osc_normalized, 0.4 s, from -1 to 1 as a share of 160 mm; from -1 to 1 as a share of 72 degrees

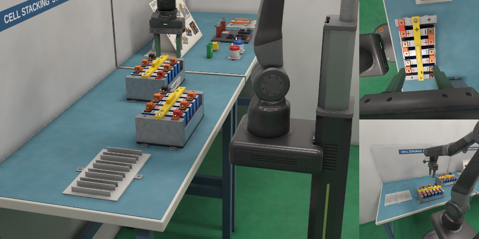R 399 25 280, 0 0 -100, 100 0 0, 60. Base. Camera -181 1769 845, 27 -87 -40, -96 -29 -3

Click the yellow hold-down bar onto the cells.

done
